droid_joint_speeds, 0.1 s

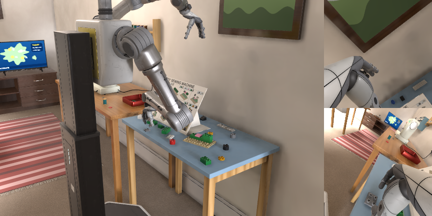R joints 26 15 -74 107 32 -60 -1, 345 138 37, -7 0 -100, 7 100 -1, 28, tips 15 20 122, 16 81 124, 6 47 80, -10 44 71. L joints 110 51 -79 95 -99 79 -110, 621 45 555, 0 0 -100, -100 0 0, 104, tips 9 10 133, 25 -112 135, 6 -113 135, -11 -113 131. Torso joints 816. Base. Camera -512 -1299 687, 53 79 -31, 83 -56 -1

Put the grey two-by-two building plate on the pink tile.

[-0.04, -0.01, -0.02, -0.08, -0.03, 0.11, -0.05, 0.74, 0.003, 0.015, 0.000, 0.001, -0.020, 0.000, 0.000, 0.000, 0.000, 0.000, 0.000, 0.000, 0.00, 0.00, 0.00, 0.00, 0.00, 0.00, 0.00, 0.00, 0.000, 0.000, 0.000, 0.000, 0.000, 0.000, 0.000, 0.000, 0.000, 0.000, 0.000, 0.000, -0.001, 0.000, 0.000, 0.00]
